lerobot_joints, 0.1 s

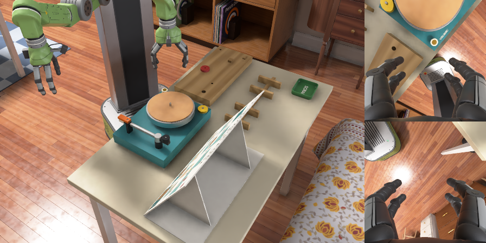R joints 45 -7 91 35 109 163 87, 398 -502 181, 3 1 -100, 91 -41 2, 93, tips 18 -56 147, 18 52 147, -18 52 147, -18 -52 147. L joints -34 3 86 22 126 137 -137, 493 -75 160, 7 -1 -100, -49 -87 -3, 92, tips 18 56 147, 18 -52 147, -18 -52 147, -18 52 147. Torso joints 624. Base. Camera 1499 -617 936, -62 37 -69, 52 86 -1
{"right_j1.pos": 44.6, "right_j2.pos": -7.4, "right_j3.pos": 90.9, "right_j4.pos": 35.0, "right_j5.pos": 108.7, "right_j6.pos": 162.6, "right_j7.pos": 87.1, "right_grip.pos": 74, "right_thumb_x.pos": 18.4, "right_thumb_y.pos": -56.3, "right_thumb_z.pos": 147.0, "right_index_x.pos": 18.4, "right_index_y.pos": 52.4, "right_index_z.pos": 147.0, "right_middle_x.pos": -18.4, "right_middle_y.pos": 52.4, "right_middle_z.pos": 147.0, "right_ring_x.pos": -18.4, "right_ring_y.pos": -52.4, "right_ring_z.pos": 147.0, "left_j1.pos": -34.3, "left_j2.pos": 3.2, "left_j3.pos": 85.8, "left_j4.pos": 22.2, "left_j5.pos": 126.5, "left_j6.pos": 136.8, "left_j7.pos": -137.4, "left_grip.pos": 73, "left_thumb_x.pos": 18.4, "left_thumb_y.pos": 56.2, "left_thumb_z.pos": 146.9, "left_index_x.pos": 18.4, "left_index_y.pos": -52.2, "left_index_z.pos": 146.9, "left_middle_x.pos": -18.4, "left_middle_y.pos": -52.2, "left_middle_z.pos": 146.9, "left_ring_x.pos": -18.4, "left_ring_y.pos": 52.2, "left_ring_z.pos": 146.9, "t1.pos": 624.1, "forward.pos": 0.0, "left.pos": 0.0, "turn_left.pos": 0.0}

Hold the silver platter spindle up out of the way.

{"right_j1.pos": 40.7, "right_j2.pos": -5.7, "right_j3.pos": 88.1, "right_j4.pos": 35.9, "right_j5.pos": 109.5, "right_j6.pos": 161.3, "right_j7.pos": 86.5, "right_grip.pos": 62, "right_thumb_x.pos": 18.4, "right_thumb_y.pos": -49.3, "right_thumb_z.pos": 146.0, "right_index_x.pos": 18.4, "right_index_y.pos": 41.4, "right_index_z.pos": 143.0, "right_middle_x.pos": -18.4, "right_middle_y.pos": 41.4, "right_middle_z.pos": 143.0, "right_ring_x.pos": -18.4, "right_ring_y.pos": -41.4, "right_ring_z.pos": 143.0, "left_j1.pos": -34.8, "left_j2.pos": 0.1, "left_j3.pos": 83.9, "left_j4.pos": 29.4, "left_j5.pos": 125.1, "left_j6.pos": 136.4, "left_j7.pos": -121.2, "left_grip.pos": 61, "left_thumb_x.pos": 18.4, "left_thumb_y.pos": 49.2, "left_thumb_z.pos": 147.0, "left_index_x.pos": 18.4, "left_index_y.pos": -41.2, "left_index_z.pos": 146.9, "left_middle_x.pos": -18.4, "left_middle_y.pos": -41.2, "left_middle_z.pos": 146.9, "left_ring_x.pos": -18.4, "left_ring_y.pos": 41.2, "left_ring_z.pos": 146.9, "t1.pos": 624.1, "forward.pos": -0.1, "left.pos": -0.1, "turn_left.pos": 0.0}
